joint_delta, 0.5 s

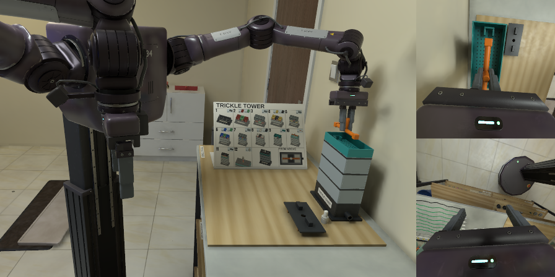R joints 146 58 -129 126 -83 28 -89, 384 -259 334, 0 0 -100, -85 52 0, 94. L joints 119 48 -141 48 -72 43 40, 583 512 292, 14 -17 -97, -77 -64 0, 12. Torso joints 852. Base. Camera 781 -568 584, -54 77 -34, 81 59 5

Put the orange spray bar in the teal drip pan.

L503504505510499492506488 B500500500
